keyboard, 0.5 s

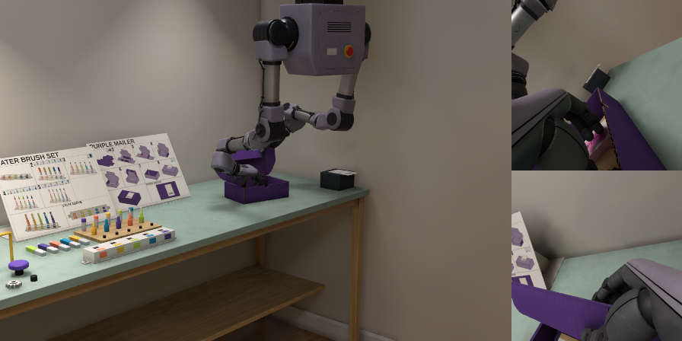R 18 513 3013, -43 61 -67, -67 27 69, 16, tips 16 30 123, 22 61 124, 5 62 124, -12 61 122, -31 62 109. L -9 643 2847, 18 88 44, -82 38 -42, 46, tips 15 -16 123, 23 -78 125, 5 -78 125, -14 -78 122, -35 -79 110. Base. Camera 693, 0 19 98, 100 0 0

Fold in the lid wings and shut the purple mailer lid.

R> d4 r20 s8 z31 thumb -1 -20 1 index 2 21 1 middle 0 17 1 ring -2 19 -1 little -2 15 0 L> z14 thumb 1 -3 0
